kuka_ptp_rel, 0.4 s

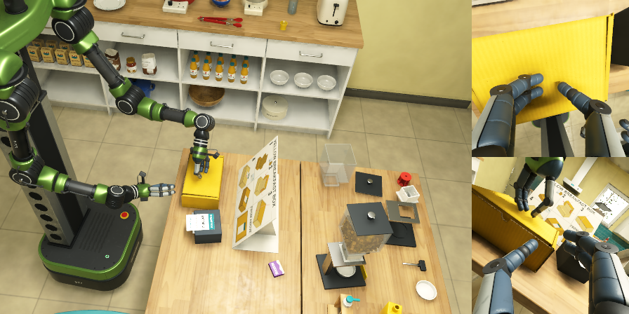R joints -5 -17 92 72 -44 -30, 525 -75 910, 95 32 2, 24 -74 63, 40, tips 0 -29 145, 12 28 147, -12 29 147. L joints -9 26 69 47 -89 89, 632 36 909, 10 -14 -99, -17 -98 12, 22, tips 0 20 145, 12 -19 146, -12 -18 146. Torso joints 703. Base. Camera 904 -1119 2395, -7 65 -76, 98 18 6

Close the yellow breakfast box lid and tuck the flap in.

R: PTP_REL {A1 10.81, A2 3.28, A3 0.20, A4 -25.23, A5 -1.86, A6 -7.58}
R: GRIP(40.1)
L: PTP_REL {A1 -0.02, A2 0.00, A3 -1.09, A4 0.02, A5 0.75, A6 -0.77}
L: GRIP(22.5)
L: SET_middle({middle_x 0.0, middle_y -1.3, middle_z 0.0})
